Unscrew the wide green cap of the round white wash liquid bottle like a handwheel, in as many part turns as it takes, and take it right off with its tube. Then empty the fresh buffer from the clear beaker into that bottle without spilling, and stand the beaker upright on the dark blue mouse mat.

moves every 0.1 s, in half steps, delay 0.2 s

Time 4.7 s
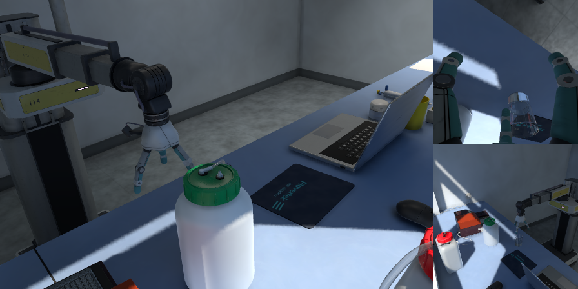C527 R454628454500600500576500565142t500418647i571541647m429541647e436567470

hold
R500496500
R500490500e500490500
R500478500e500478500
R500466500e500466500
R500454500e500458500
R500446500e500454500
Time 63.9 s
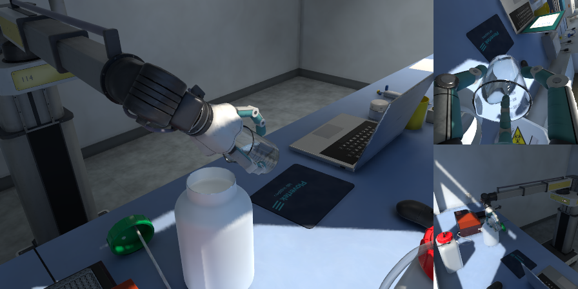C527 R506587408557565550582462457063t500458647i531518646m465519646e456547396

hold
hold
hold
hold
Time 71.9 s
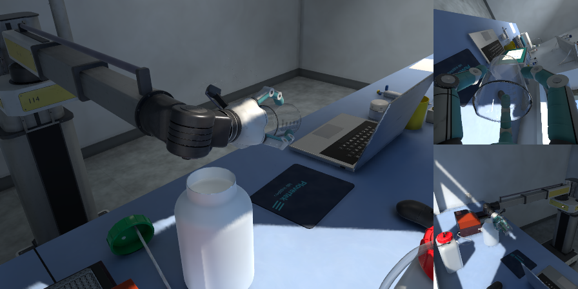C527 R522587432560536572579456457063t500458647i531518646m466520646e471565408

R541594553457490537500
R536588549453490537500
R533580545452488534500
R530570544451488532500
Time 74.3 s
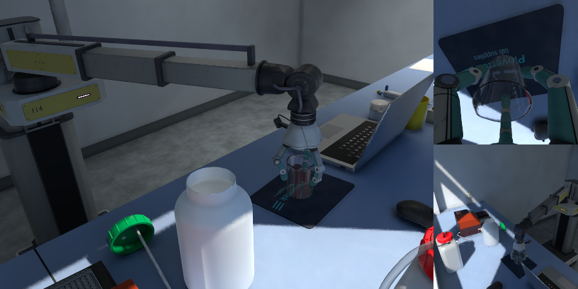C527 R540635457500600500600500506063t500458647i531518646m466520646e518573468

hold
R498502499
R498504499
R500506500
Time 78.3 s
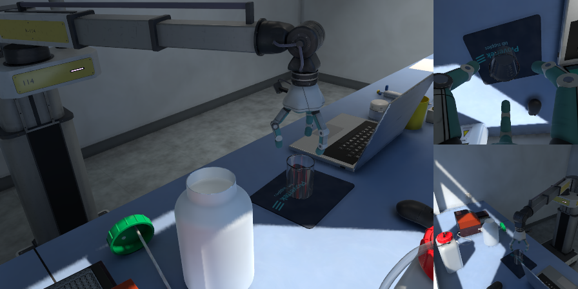C527 R540609457500600500600500506095t500444647i548528647m452528647e518546468

hold
hold
hold
hold
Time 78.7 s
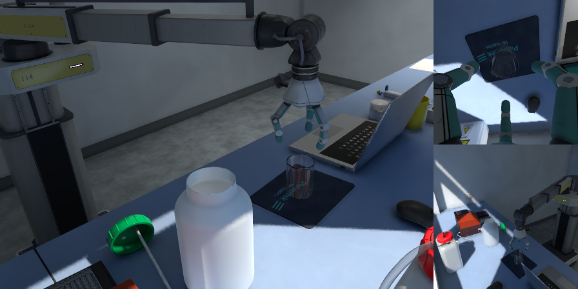C527 R540608457500600500600500506095t500444647i548528647m452528647e518546468

hold
hold
hold
hold
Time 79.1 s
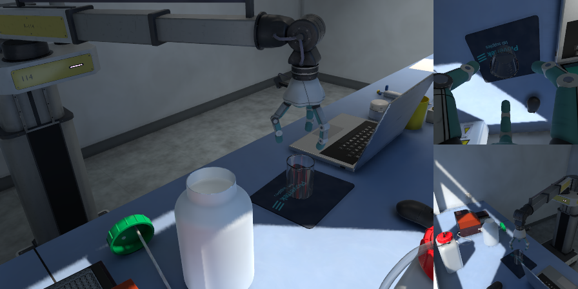C527 R540608457500600500600500506095t500444647i548528647m452528647e518546468

hold
hold
hold
hold
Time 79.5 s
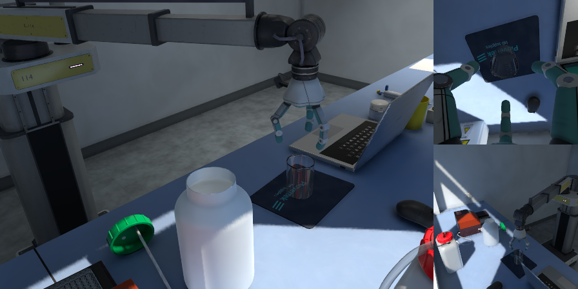C527 R540608457500600500600500506095t500444647i548528647m452528647e518546468

hold
hold
hold
hold
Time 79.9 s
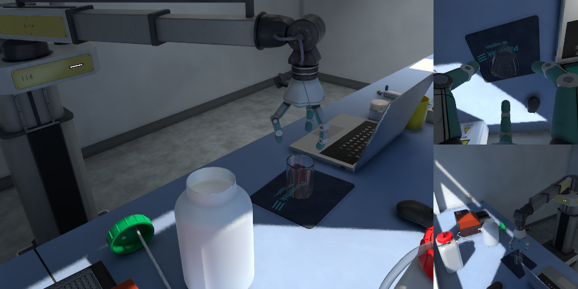C527 R540608457500600500600500506095t500444647i548528647m452528647e518546468

hold
hold
hold
hold
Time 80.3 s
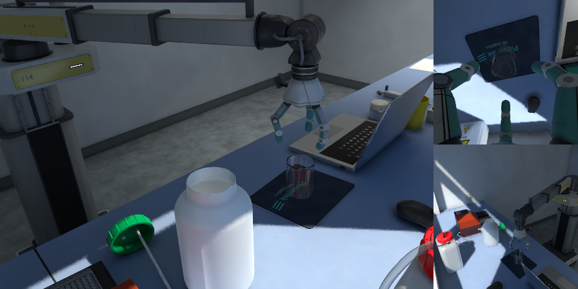C527 R540608457500600500600500506095t500444647i548528647m452528647e518546468

done
